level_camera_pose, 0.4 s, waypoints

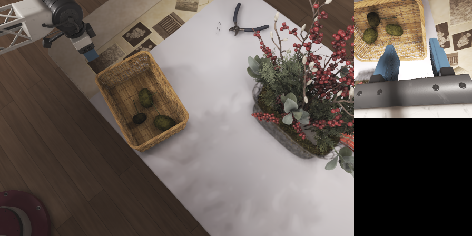R -346 835 544, 8 99 -8, -49 11 86, 50. Camera 1124, -5 94 33, 100 5 0
R413709386508599492451511586050

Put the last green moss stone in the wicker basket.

R403697375509599491450512586050
